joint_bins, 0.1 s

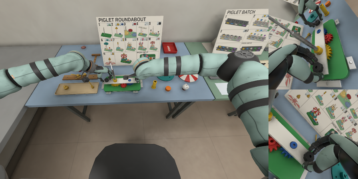R joints 92 36 -87 98 70 -83 114, 550 -9 58, -1 1 -100, 100 7 -1, 30, tips 13 18 104, 21 60 105, 5 61 106. L joints 68 67 -64 101 100 -53 5, 540 182 59, 0 2 -100, -56 83 2, 30, tips 12 -18 105, 20 -60 105, 5 -61 105. Torso joints 192. Base. Head 1 46. Camera 170 2 518, 54 1 -84, 2 -100 0

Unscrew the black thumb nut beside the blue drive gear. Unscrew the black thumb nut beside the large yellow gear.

128 129 128 130 127 127 131 97 128 128 128 128 128 128 129 128 128 128 128 128 128 130 127 125 96 128 128 128 128 128 128 128 128 128 128 128 128 128 128 128
